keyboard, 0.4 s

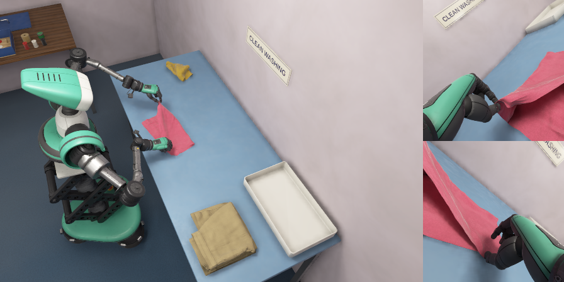R -225 1496 1166, 34 93 16, 84 -38 39, 17, tips 14 24 124, 15 70 125, 6 43 74, -10 40 66, -22 39 59. L -293 1398 1461, 39 92 1, -92 39 -1, 0, tips 16 -39 124, 17 -53 125, 6 -45 63, -10 -43 56, -22 -41 51. Base. Camera 2320, 2 77 63, 100 -2 0

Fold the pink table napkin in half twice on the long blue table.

R> z2 thumb 1 0 -1 L> d6 r10 w1 j2
